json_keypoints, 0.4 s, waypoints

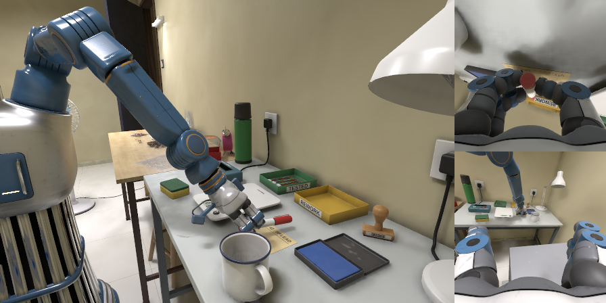R 408 -87 315, 26 96 -7, 96 -25 12, 115, tips 0 -72 116, 15 70 117, -15 70 117. L 534 553 37, 30 51 -81, -95 6 -31, 11, tips 0 17 108, 15 -17 110, -15 -17 110. Camera 989 293 351, -87 41 -26, 43 90 -3
{"right": {"points": [376.9, -202.2, 323.1, 343.8, -69.7, 306.4, 473.0, -103.7, 322.9], "thumb": [0.0, -71.6, 115.8], "index": [15.3, 70.4, 117.4], "middle": [-15.3, 70.4, 117.4]}, "left": {"points": [498.7, 492.0, 134.0, 519.4, 554.4, 32.5, 548.7, 552.5, 42.0], "thumb": [0.0, 16.7, 108.0], "index": [15.0, -16.8, 109.7], "middle": [-15.2, -16.8, 110.0]}}

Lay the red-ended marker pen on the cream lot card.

{"right": {"points": [376.8, -202.4, 323.1, 343.8, -69.9, 306.4, 472.9, -103.9, 322.9]}, "left": {"points": [498.9, 490.5, 118.8, 525.0, 552.8, 19.1, 543.9, 551.5, 25.2], "thumb": [0.0, 13.7, 106.0], "index": [14.4, -13.8, 107.9], "middle": [-15.0, -13.2, 107.6]}}
